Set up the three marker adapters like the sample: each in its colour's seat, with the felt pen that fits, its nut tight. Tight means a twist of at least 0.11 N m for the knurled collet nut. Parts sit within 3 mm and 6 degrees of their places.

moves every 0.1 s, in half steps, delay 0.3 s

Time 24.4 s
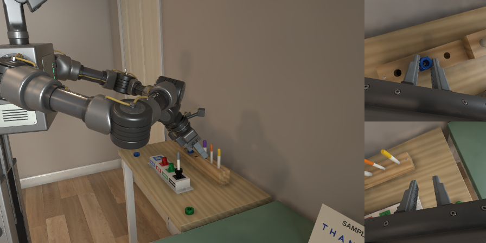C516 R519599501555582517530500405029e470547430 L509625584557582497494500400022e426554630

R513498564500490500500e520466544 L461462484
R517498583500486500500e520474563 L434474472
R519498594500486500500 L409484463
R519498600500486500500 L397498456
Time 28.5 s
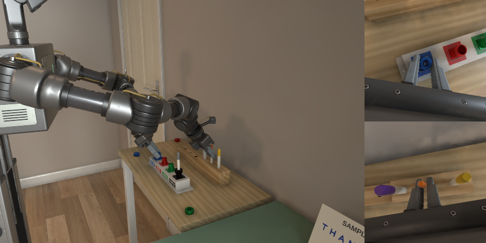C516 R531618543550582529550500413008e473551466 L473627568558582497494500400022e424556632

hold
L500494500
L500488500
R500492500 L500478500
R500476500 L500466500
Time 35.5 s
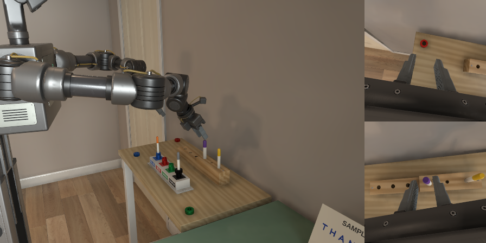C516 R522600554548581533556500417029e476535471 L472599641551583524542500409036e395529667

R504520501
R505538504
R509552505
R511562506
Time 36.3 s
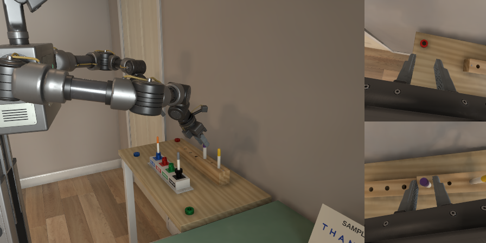C516 R524611555548581533556500417029e475541473 L472599641551583524542500409036e395529667

hold
hold
R501500498500500500483
hold
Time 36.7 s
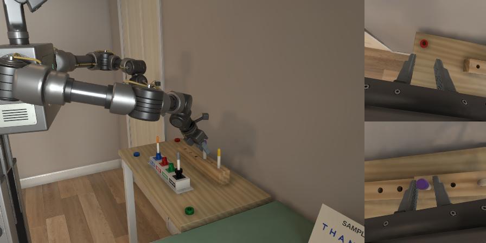C516 R525618556548582533556500417029e474545475 L472599641551583524542500409036e395529667

hold
hold
hold
hold
R500484500500500500496
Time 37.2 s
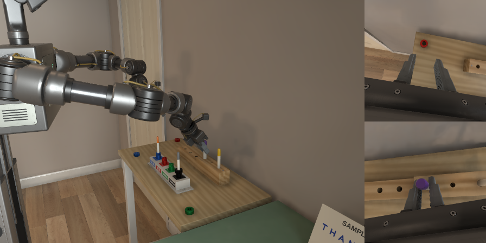C516 R525618556548582533556500417015e474545475 L473599641551583524542500409036e395529667

R500464500
R500436500
R496420501e511446493
R477424498
R452440497
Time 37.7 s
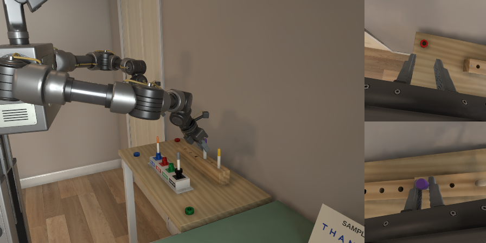C516 R525614556548581533556500417014e474543475 L473599641551583524542500409036e395529667

R420462497500494500500
R398480495500488500500
R384496492499486502500
R381504493499486502500
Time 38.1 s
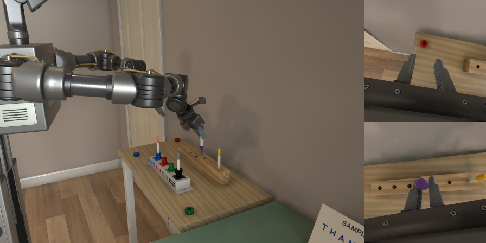C516 R520599555548581533556500417014e476534472 L472599641551583524542500409036e395529667

R387510495499486502500
R399514497499488502500e500494511
R428516499499490502500e498482516
R456516497e501490509
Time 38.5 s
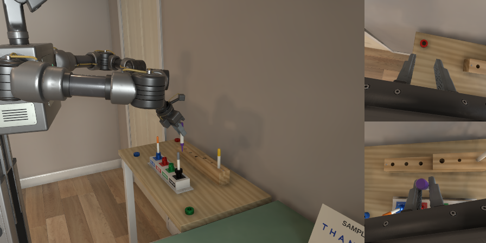C516 R495597554545581538565500424014e476534468 L472599641551583524542500409036e395529667

R479510499e501500504
R492504499500498500500e499500502
hold
R500500500
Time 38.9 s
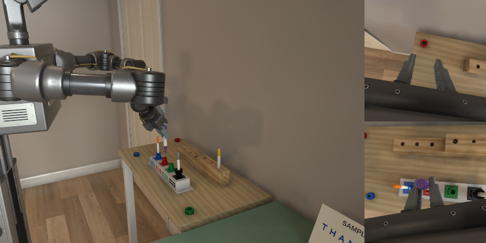C516 R481600553542582540569500427014e476533470 L472599641551583524542500409036e395529667

R500502500
R500512500
R500522500
R500530500
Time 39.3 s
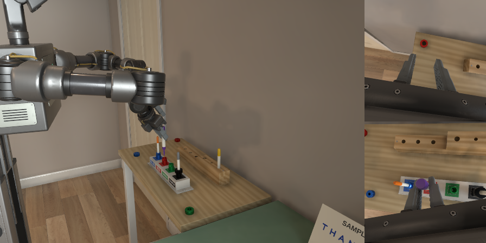C516 R481600553542581540569500428014e477532470 L472599641551583524542500409036e395529667

R500534500
R501536498
R501538498
R498538499
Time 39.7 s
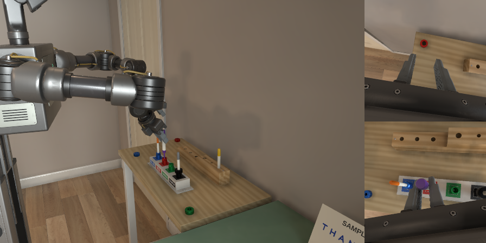C516 R481605553542582540569500428014e476536470 L473599641551583524542500409036e395529667

R500536500
R500528500
R501522498
hold
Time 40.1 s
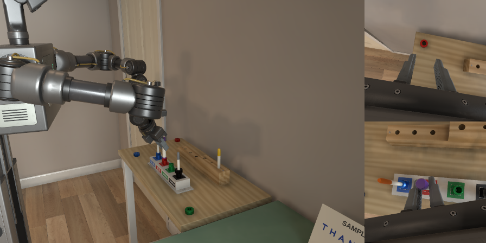C516 R481613553542581540569500428014e475542469 L473599641551583524542500409036e395529667

hold
hold
R499500502500500500515
hold
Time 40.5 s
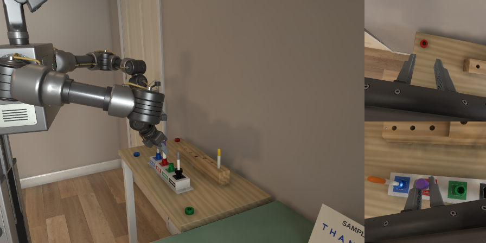C516 R481617553542581540569500428014e474545468 L472599641551583524542500409036e395529667

hold
hold
R499498497
R499488497
R500472500
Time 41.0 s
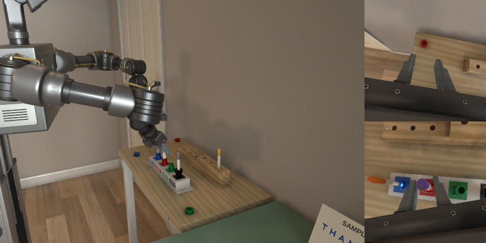C516 R481617553542581540569500428029e474546468 L472599641551583524542500409036e395529667

R499450502
R503436499
R517436494
R533450484
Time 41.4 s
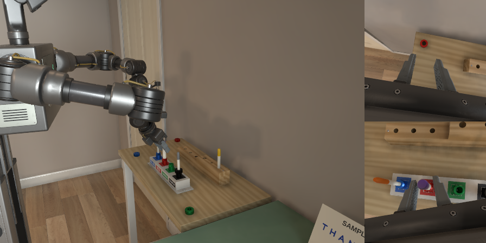C516 R481613553542581540569500428029e475544468 L473599641551583524542500409036e395529667

R559466473500508500500
R581478464500514500500
R594488458499516502500
R594492458500518500500e502486465
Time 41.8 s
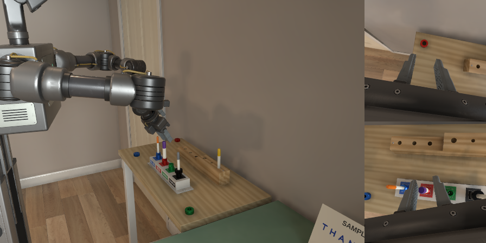C516 R486601551542581540569500428029e477535467 L472599641551583524542500409036e395529667

R595496456500518500500
R594498458500518500500
R594498458500520500500
R592500457500520500500
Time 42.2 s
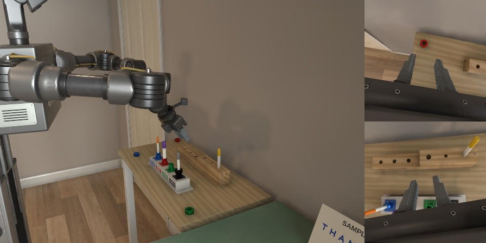C516 R505599543546582534559500420029e477532459 L473599641551583524542500409036e395529667

R585502461501516498500
R569504468499514497500
R549508477500510500500
R528508487500506500500
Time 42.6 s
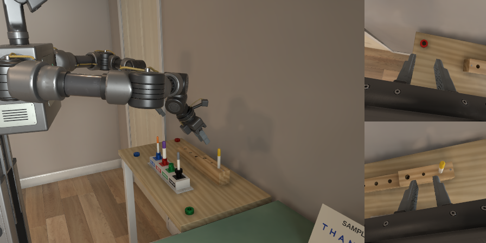C516 R525598534550582528548500412029e477531455 L473599641551583524542500409036e395529667

hold
hold
R500500500
hold
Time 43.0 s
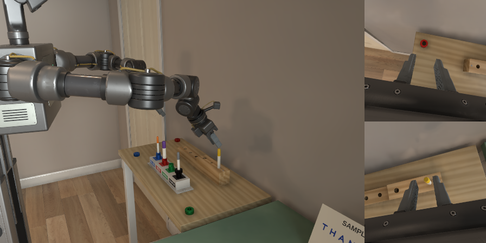C516 R534600530552582524542500409029e477531456 L473599641551583524542500409036e395529667

hold
R500508500
R502520501
R506538502
R511552506
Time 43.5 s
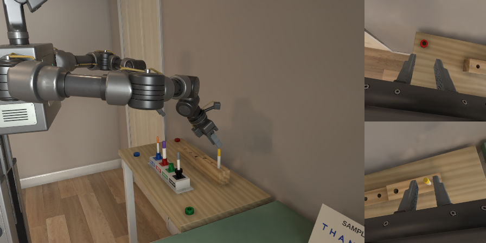C516 R534600530552582524542500409029e477532456 L473599641551583524542500409036e395529667

R511562504
R509560503
R508544503
R504526501
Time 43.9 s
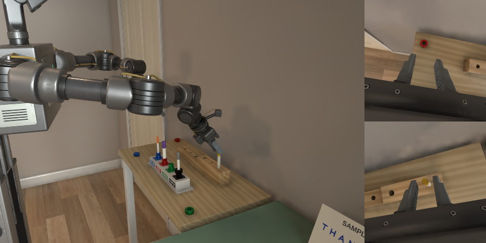C516 R536611530552582524542500409029e476538458 L472599641551583524542500409036e395529667

R502512501
R500504500
hold
R500498500500500500480
